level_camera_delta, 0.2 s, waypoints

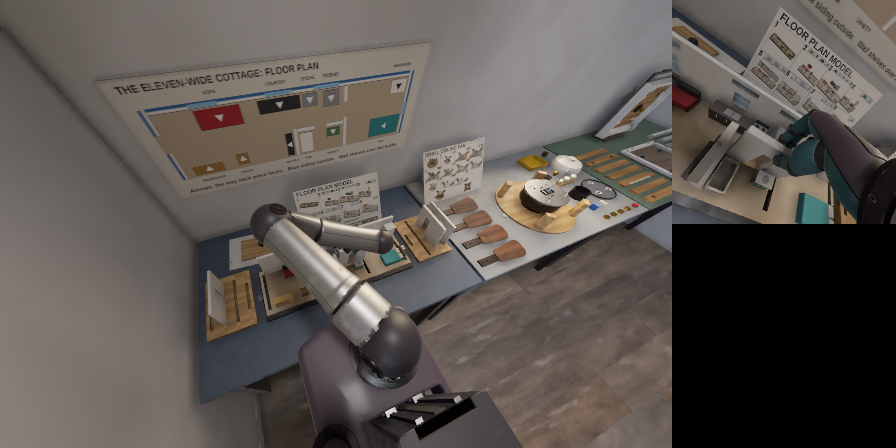R 74 792 500, -9 100 0, -34 -3 94, 7, tips 15 35 126, 22 57 127, 4 57 127, -10 40 66, -21 39 60. Base. Camera 944, 0 78 62, 100 0 0

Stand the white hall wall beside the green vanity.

R497504499501499496493t500522492i499491497m500491496l500500500 B500500500
